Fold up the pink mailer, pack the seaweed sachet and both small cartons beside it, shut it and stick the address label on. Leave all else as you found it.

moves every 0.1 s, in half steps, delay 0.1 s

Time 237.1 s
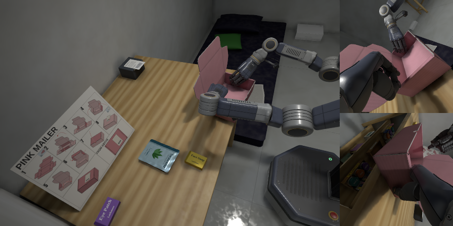C549 R566704473447579530452501412003t515550622i521569625m503568623r488567620l473568609e670682452 L533682420490590542440528425005t519460601i515430629m505451590r490460575l478462564e590656363

Lt496567498i505455480m499426509r497413520l492419522
Lt496542486i504479486r500432497l493421495
Lt498518487i503492493m500483493
Lt500508493i501497497r501490494
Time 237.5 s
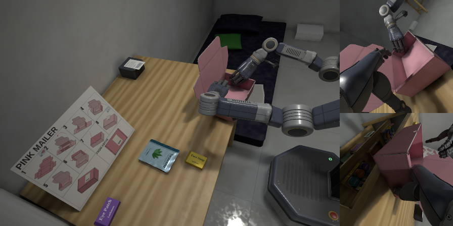C549 R566704473447579530452501412003t515550622i521569625m503568623r488567620l473568609e670682452 L533682420490590542440528425096t514531612i520372609m504372610r487374608l470383592e590656363

Lt501503496l500496495
Ri500487497r500495498l500501500 L502502499499498503500t501497503i500504504m500504504r500504504l501502503
L506518498495494513500t501495505m500505504
L511536495488490524500t500496504i500505504m500505504
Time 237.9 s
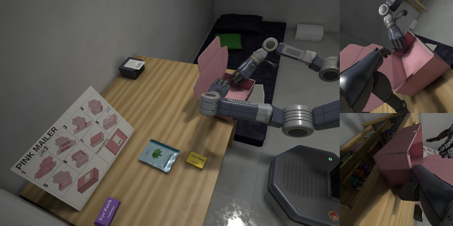C549 R566704473447579530452501412003t515550622i521569625m503568623r487567620l473568609e670682452 L533683420488590541440526424096t515535608i521372609m504371610r487372607l470377586e591656363

L512542493485488528500t500497503i500506504m500505504r500505504l501504504
Rl500499500 L512542493487490527500t500497502i500506504m500505504r500505504l501504504
L509544496491492521500t500497502m500505504r500505504l501504504
L506546500495494515500t500497502i500503503m500505504r500505504l501503503
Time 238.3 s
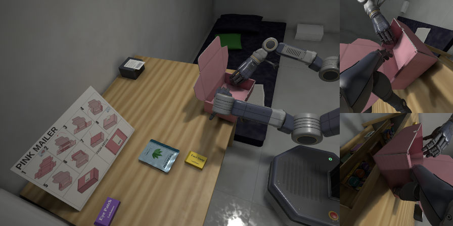C549 R566704473447579530452501412003t515550622i521569625m503568623r487567620l473569609e670682452 L534692418467589530443507418096t515530612i521380614m504378615r487378612l471382591e601667362

L503548501498496512500t500497502i500503503m500505504r500506504l501503503
Ri500486496m502488494l499501500 L502544499498496512500t500497502i500504503m500505504r500506504l500504504
L502528499t500497502i500506504m500506503r500506504l500505504
Lt500496502i500506503m500506503r500505503l500505504
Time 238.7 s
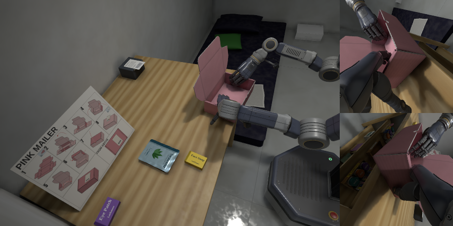C549 R566704473447579530452501412003t516550622i521569625m504568623r487567620l473568609e670682452 L534702418458587527446500416096t515526615i521384618m504384620r487385617l472386595e608672360

Lt500496502i500505503m500506503r500506503l500505503
Lt500496503i500505503m500504503r500506503l500505503
Lt500496503m500504503r500505502l500505503
Lt500496502i500505503m500505502r500505501l500505504
